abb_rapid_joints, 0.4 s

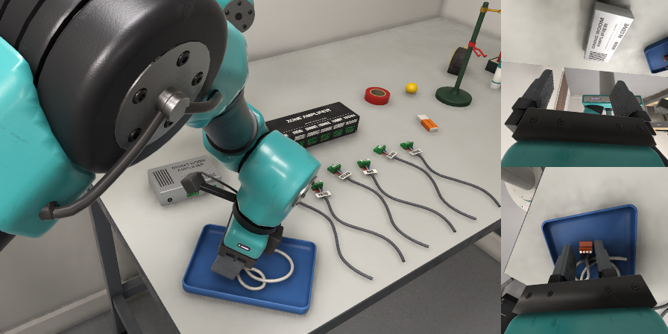R joints -10 52 92 -1 48 69, 630 -114 30, -20 29 -94, 83 55 -1, 33. L joints -16 60 58 -19 90 6, 729 123 164, -33 11 -94, -31 -95 0, 94. Camera 293 -460 574, 58 54 -61, 70 -71 5
T_ROB_R: MoveAbsJ [-9.6,51.8,92.2,-1.4,48.0,69.3], vmax, fine, tool0;
T_ROB_R: g_MoveTo 32.8;
T_ROB_L: MoveAbsJ [-15.6,59.7,57.6,-18.7,90.1,5.6], vmax, fine, tool0;
T_ROB_L: g_MoveTo 93.6;

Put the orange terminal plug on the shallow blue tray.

T_ROB_R: MoveAbsJ [-10.7,48.6,91.9,-1.1,51.5,70.0], vmax, fine, tool0;
